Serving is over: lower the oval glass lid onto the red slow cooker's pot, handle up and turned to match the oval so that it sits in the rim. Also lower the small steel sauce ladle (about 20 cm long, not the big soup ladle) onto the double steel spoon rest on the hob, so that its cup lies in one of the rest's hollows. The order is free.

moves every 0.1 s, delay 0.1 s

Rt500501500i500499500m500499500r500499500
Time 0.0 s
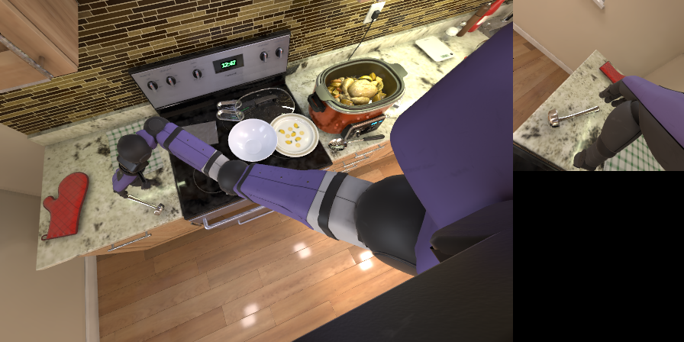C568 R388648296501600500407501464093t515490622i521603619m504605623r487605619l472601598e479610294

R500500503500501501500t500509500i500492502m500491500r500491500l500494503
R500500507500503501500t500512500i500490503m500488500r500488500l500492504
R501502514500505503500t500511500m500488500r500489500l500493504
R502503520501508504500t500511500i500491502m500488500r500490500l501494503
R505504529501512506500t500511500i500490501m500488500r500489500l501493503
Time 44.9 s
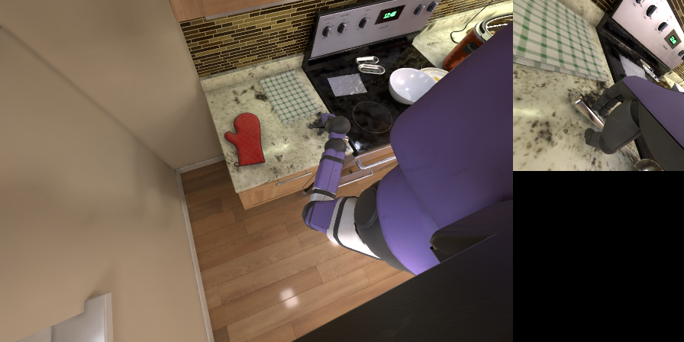C568 R574676379502600506527494596028t515526622i524570623m506569623r491532578l481532570e544642271

R510501496501508500500t500504500i500496500m500494500
R507501496500506499500t500504500i500496500m500494500
Rt500504500i500496500m500494500
Rt500504500i500496500m500494500
R500500499500500500500t500504500i500496500m500494500
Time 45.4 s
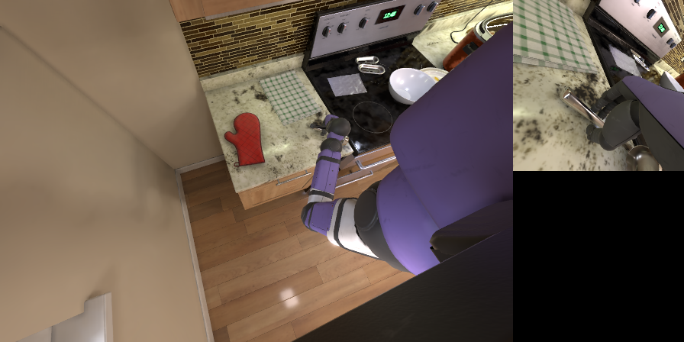C568 R578677377503600506537493593015t515532622i524564623m506559623r491532578l481532570e543642270

R500500500t500504500i500496499m500494500
Rt500504500i500495499m500494500
Rt499500500i500497499m500499499
Rt500499500i500499500
hold
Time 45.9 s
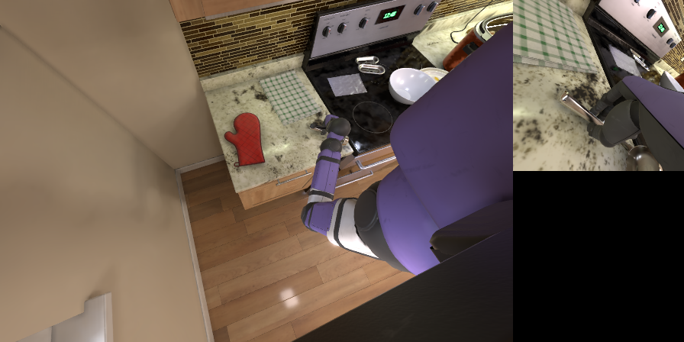C568 R578677377503600506536493593007t515534622i524557622m506555624r491532578l481532570e543642270

Ri500501501
Ri500496499
hold
Ri500495499
R500499500t500508498i499498500m500497499l501500500
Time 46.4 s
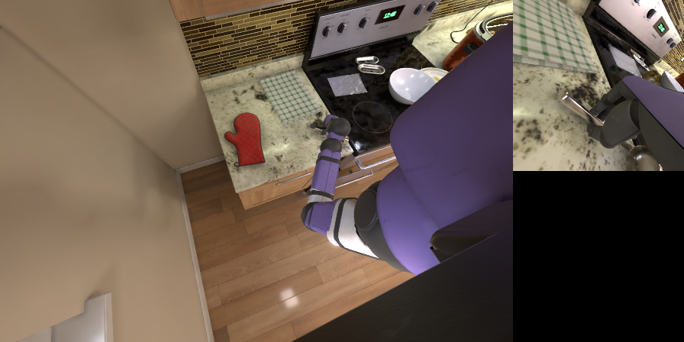C568 R578677377503600506536493593007t515533622i524555621m506555623r491532578l481532570e543642270

R500497500501500500500t502519493i498494498m499492496r500499496l501499498
R500491500t503528487i497489496m499487494l502499496
R500485499502500499500t504526487i497487495m499486493r500499496
R500479500503500499500i497486494r500499496l502500496
R500475499503500499500t503526487m498486492r500499496l501499496
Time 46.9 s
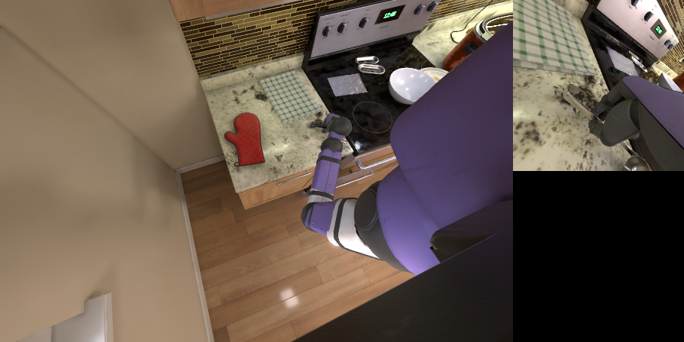C568 R578672377503600508536491593000t515539621i523552620m505552622r491531575l483531566e543642269

R500474500503500499500r500499496l501499496
R499475500503500498500i497488495m501488493r500499496l501499496
R500482500t503527486r500499496l501500496
R500487500502500499500r500499496
Rr500499496l500500498
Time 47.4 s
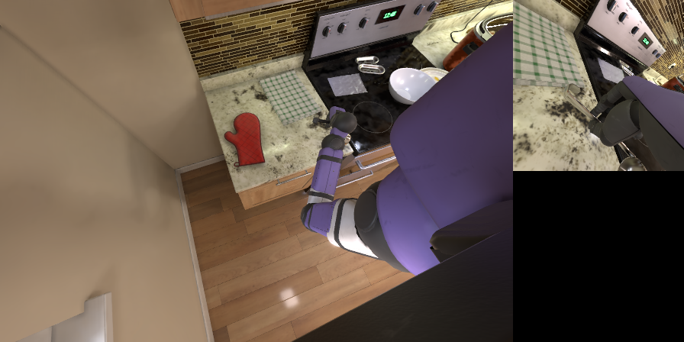C568 R578661377505599513536486592000t515539621i523552620m505551622r491529569l484530559e543642270

Rr500500496l500501498
hold
Rr500500496
hold
R498498501
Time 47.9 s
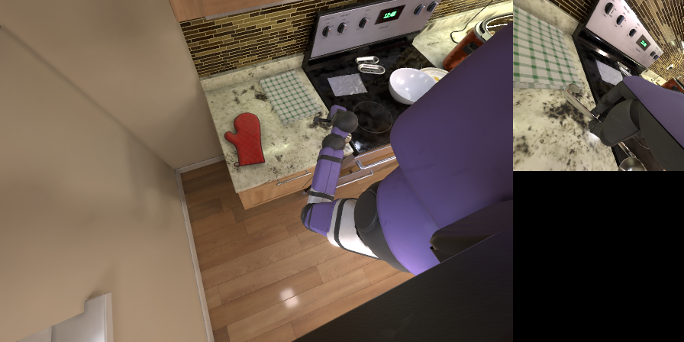C568 R578661377506599514536485592000t515539621i523552620m505551622r492529565l483531556e543642270

R494496503500499500500
R487492507501497500500
R480487511502495499500
R471483516503493499500
R464483520504492500500
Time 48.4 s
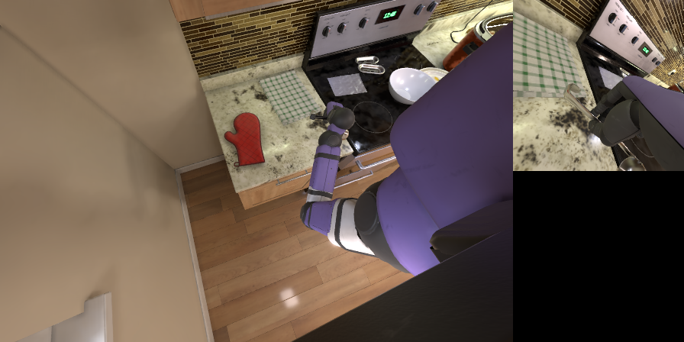C568 R568655383505598518529482594000t515539621i523552620m505551622r492528564l483531556e542641272

R460486522504492500500
R456491524504492500500
R452495526504491500500
R451498526503491500500
R451499526504492500500
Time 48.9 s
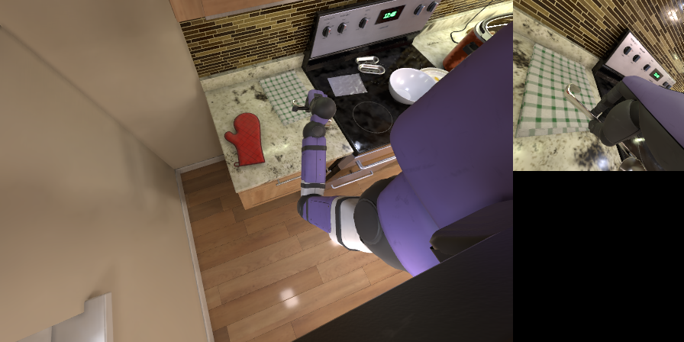C568 R548652394503597524517476596000t515539621i523552620m505551622r492528564l483531556e540640279

R450499527504492500500t502526486
R451501526504492501500
R451500527504491501500
R451500527504492501500
R451499527504492501500
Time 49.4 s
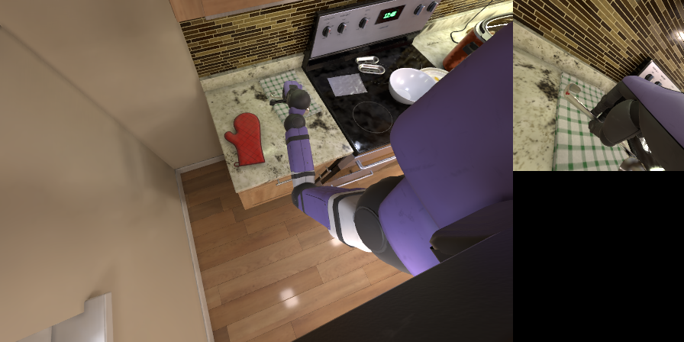C568 R521652410498595531502469595000t515539621i523552620m505551622r492528564l483531556e535637288

R451500527504492501500
R452500527504492501500
R451500527504492501500
R451499527504491501500
R453500525504492501500t501526486m499487492
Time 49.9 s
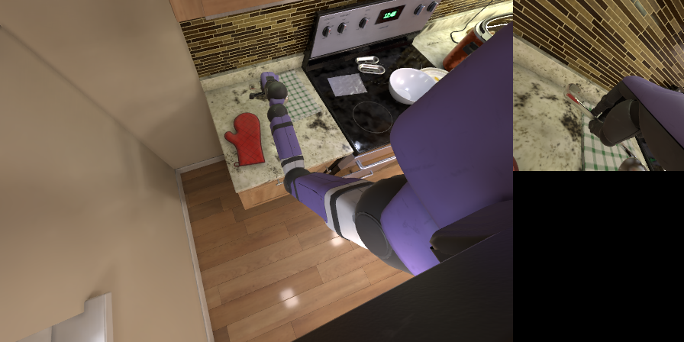C568 R496652423491593536489463592000t515539621i523552620m505551622r492528564l483531556e528632300

R457500524504493501500
R465500519503494501500
R477499514502496501500m498488493
R488500507501497501500
R495500503
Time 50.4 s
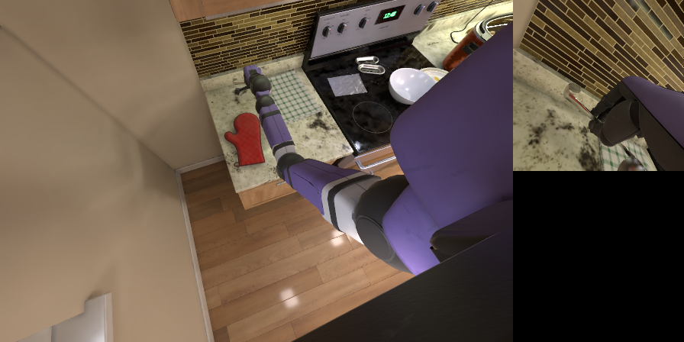C568 R483652431487591538483460590000t515539621i523552620m504551622r492528564l483531556e522626308

Rt501526487i497488495m500486492
hold
hold
Rm498487492
hold
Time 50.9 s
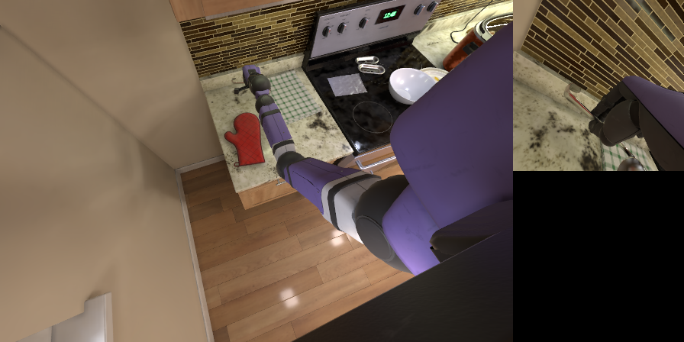C568 R483652431487591538483460590000t515539621i523552620m507551622r492528564l483531556e522626309

B498500500
B494500500
B488500500
B481501500
B473501500
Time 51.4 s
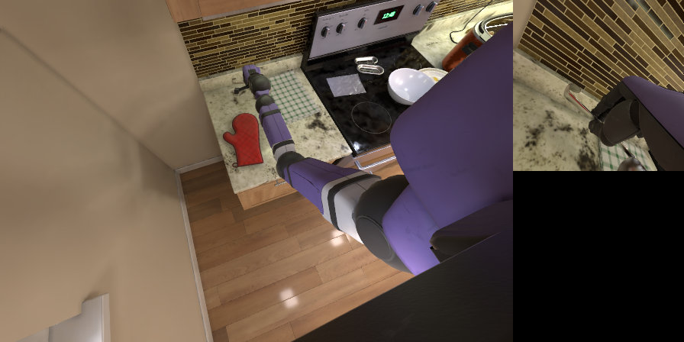C568 R483652431487591539483460590000t515539621i523552620m507551622r492528564l483531556e523626308

B466501500
B460501500
B454502500
B449502501
B443502501
